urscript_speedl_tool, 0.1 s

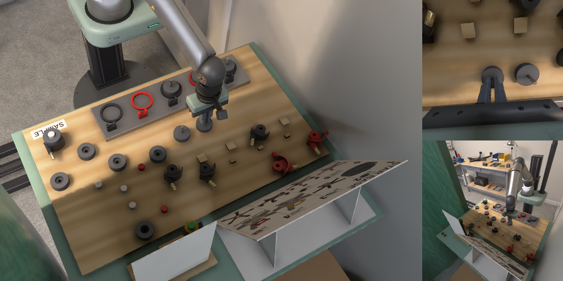R 68 1147 739, -1 100 0, -88 -1 -48, 6. Camera 1988, 6 86 50, 100 -7 0

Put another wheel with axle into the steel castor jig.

speedl(in_tool([-0.016, 0.024, -0.110, 0.00, 0.00, 0.00]), a=5)
rq_move(254)
